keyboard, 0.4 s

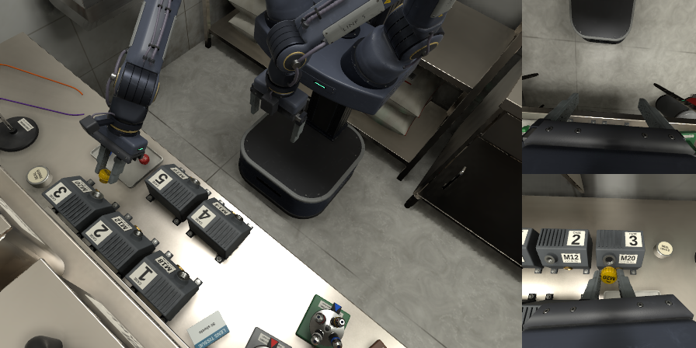R -284 731 398, -39 81 -44, -81 -8 57, 29. L 88 676 520, 0 100 0, 77 0 -64, 110. Camera 840, 7 87 49, 100 -8 0

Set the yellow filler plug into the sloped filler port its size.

R> a11 f15 s11 x28
